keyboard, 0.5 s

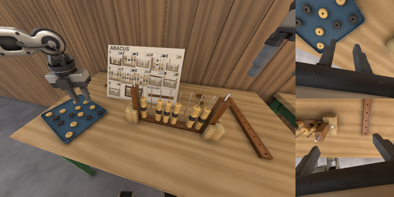R 337 115 239, 0 100 0, 100 0 -2, 110. L -266 266 302, 0 100 0, 100 0 9, 36. Base. Head 1 41. Camera 401, 0 66 76, 100 0 0

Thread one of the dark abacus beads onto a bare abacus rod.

L> a24 f71 w5 q1
